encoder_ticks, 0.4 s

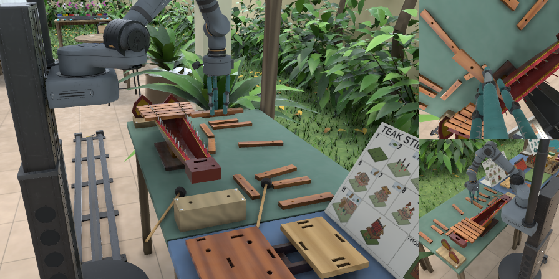R joints 34 -58 40 112 -9 32 21, 516 57 187, 2 0 -100, -7 -100 0, 41. Torso joints 856. Base. Camera 82 -1215 614, 28 88 -38, 95 -30 0
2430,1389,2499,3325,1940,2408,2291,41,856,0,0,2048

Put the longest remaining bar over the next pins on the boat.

2416,1215,2456,3433,1972,2342,2455,30,856,0,0,2048
